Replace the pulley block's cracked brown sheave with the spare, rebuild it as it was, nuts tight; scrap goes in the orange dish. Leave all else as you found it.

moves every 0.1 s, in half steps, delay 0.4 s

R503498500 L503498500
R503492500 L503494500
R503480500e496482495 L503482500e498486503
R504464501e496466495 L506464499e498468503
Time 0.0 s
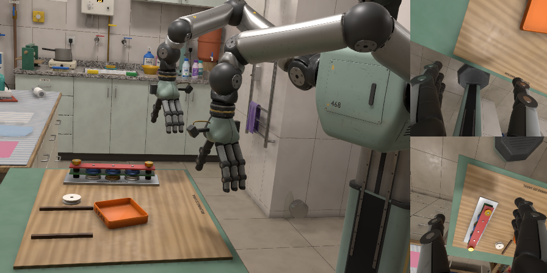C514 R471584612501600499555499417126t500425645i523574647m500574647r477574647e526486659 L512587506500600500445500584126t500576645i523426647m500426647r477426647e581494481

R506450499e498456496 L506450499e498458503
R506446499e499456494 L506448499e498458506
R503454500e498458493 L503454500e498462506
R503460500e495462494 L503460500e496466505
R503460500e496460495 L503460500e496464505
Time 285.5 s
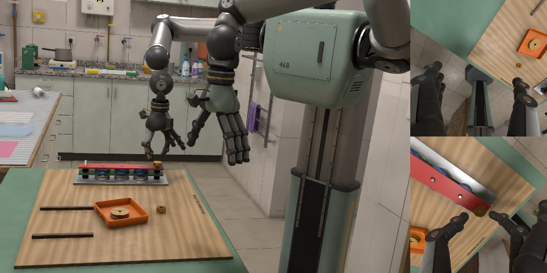C514 R468606598500600500555500583037t500472645i523602629m500527647r477603629e463506666 L509567489500600500430500571126t500576645i523426647m500426647r477426647e578468477

R504502501500394500500e496496495
R504502501500392500500
R503500500500394500500
R504500501500410500500
R504500501499430502500
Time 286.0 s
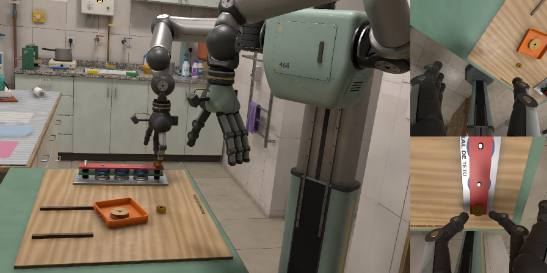C514 R469607599500600500459500591037t500472645i523602629m500527647r477603629e463506666 L509567489500600500430500571126t500576645i523426647m500426647r477426647e578468477

R504500501499460502500
hold
hold
R501512498500488500500t500502500m500498500
R500524497500476500500t500505500m500495500
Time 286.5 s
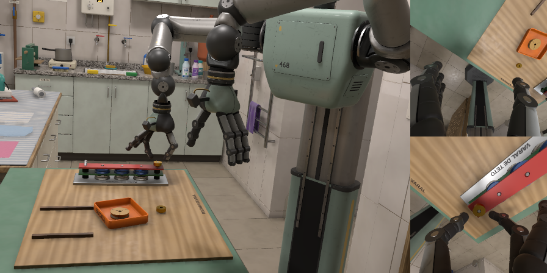C514 R470608599500600500406500534037t500472645i523602629m500527647r477603629e463506666 L509567489500600500430500571126t500576645i523426647m500426647r477426647e578468477

R500520500500482500500t500505500e494500485
R502510501t500505500m500495500
R503502500t500505500m500495500
Rt500505500m500495500
Rt500501500m500495500
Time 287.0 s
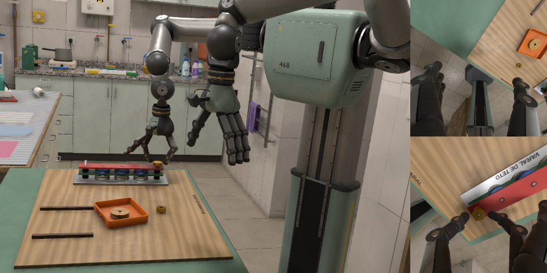C514 R469611598500600500402500522033t500474645i523602629m500524647r477603629e462507665 L509567489500600500430500571126t500576645i523426647m500426647r477426647e578468477

Rt500506498i500500501m500491497r500499501
Rt500516493i500498502m500475488r500494505
Rt500526487i500495505m500462478
R503498500500502500500t500528486i500494505m500460476r500494505
R503496500500510500500i500494505r500494505
R503496500500528500500i500494505r500494505
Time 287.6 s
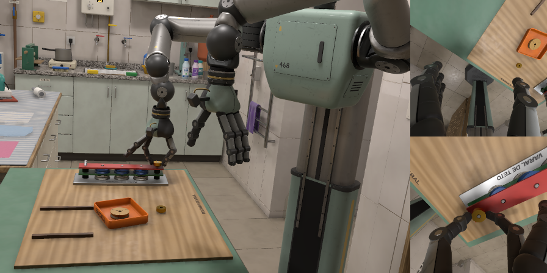C514 R469612599500600499402500521024t500478645i523603629m500520647r477603629e462506664 L509567489500600500430500571126t500576645i523426647m500426647r477426647e578468477

R503496500500552500500i500494505r500493505
R504496501500582500500i500493505r500493504
R503496502500604500500r500494504
R503496502500614500500r500493504
R504496501500618500500i500496502r500493504e498498493
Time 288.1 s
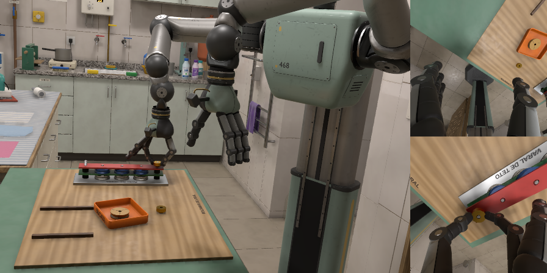C514 R469612599500600500405500530019t500481644i523596635m500518646r477595636e462507664 L509567489500600500430500571126t500576645i523426647m500426647r477426647e578468477

R504496501500618500500i500496502r500495502
R503496502500618500500i500496502r500496502
R504496501500616500500i500495503r500497501
R506496502500614500500t500527487i500495502r500496502
R506496502500594500500e498498493
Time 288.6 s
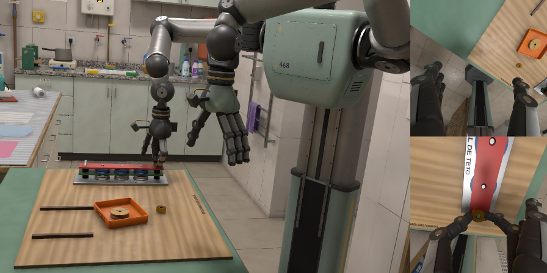C514 R469612599500600500467500594019t500480644i523588640m500518646r477584642e462507665 L509567489500600500430500571126t500576645i523426647m500426647r477426647e578468477

R506496502500572500500
R506496502500560500500i500497501
R506496502500558500500
R506496502500558500500
R506496502500556500500
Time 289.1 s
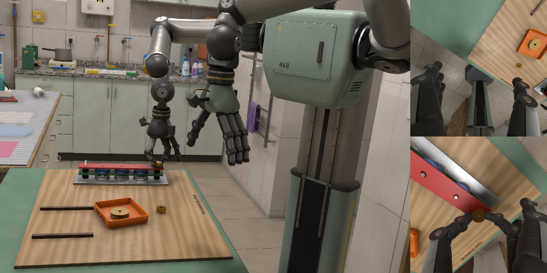C514 R469612598500600500564500577019t500480644i523581644m500517645r477579645e462508665 L509567489500600500430500571126t500576645i523426647m500426647r477426647e578468477

R506496502500558500500
R506496502500558500500
R506496502500558500500
R506496502500558500500e496494495
R507496500500558500500
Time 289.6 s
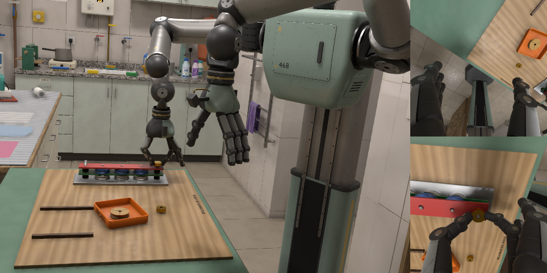C514 R469612598500600500595501532019t500480644i523578645m500517645r477578645e462508665 L509567489500600500430500571126t500576645i523426647m500426647r477426647e578468477

R507496500500558500500
R507496500500558500500
R506496499500558500500
R506496499500556500500
R506496499500556500500
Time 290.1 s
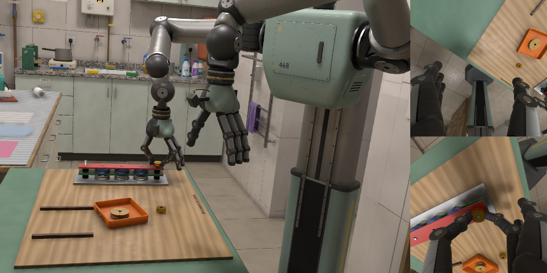C514 R469612598499600500598501478019t500480644i523578645m500517645r477578645e462508665 L509567489500600500430500571126t500576645i523426647m500426647r477426647e578468477

R506496499498558499500
R506496499498558499500
R506496499500558500500
R506496499500558500500
R506496499500558500500e497496498
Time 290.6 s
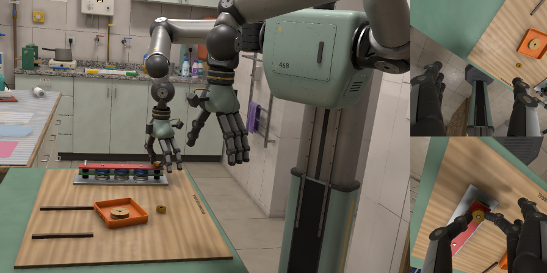C514 R469612598499600500572500431019t500480644i523578645m500517645r477578645e462509665 L509567489500600500430500571126t500576645i523426647m500426647r477426647e578468477

R506496499500558500500
R506496499500556500500
R506496499500556500500
R506496499500558500500
R504496498500558500500
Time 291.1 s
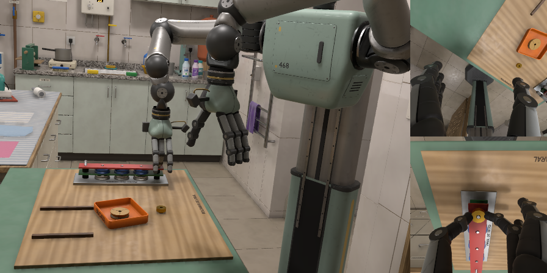C514 R469613598500600500525500403019t500480644i523578645m500517645r477578645e462509665 L509567489500600500430500571126t500576645i523426647m500426647r477426647e578468477

R504496498500558500500
R503496500500556500500
R503496500498556499500e499496494
R503496500500558500500
R503496500500558500500
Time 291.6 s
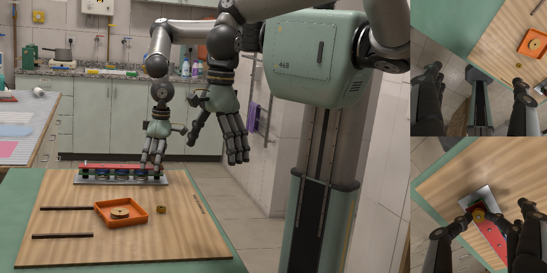C514 R469613598500600500472500404019t500480644i523578645m500517645r477578645e462510665 L509567489500600500430500571126t500576645i523426647m500426647r477426647e578468477

R503496500500558500500
R503496500499558502500
R503496500499554502500
R503496500500532500500
R503496500500512500500
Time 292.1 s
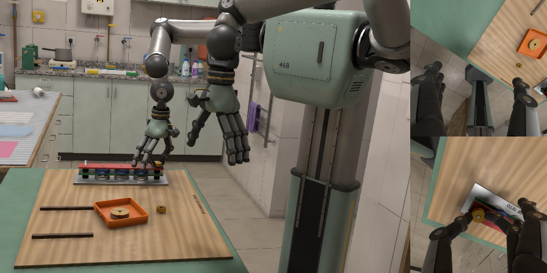C514 R469613598500600500427500432019t500480644i523578645m500517645r477578645e462509665 L509567489500600500430500571126t500576645i523426647m500426647r477426647e578468477

hold
hold
R503496500500498500500t500514494m500479491
R503496500500496500500t500499500m500499500
R503496500500496500500m500501500
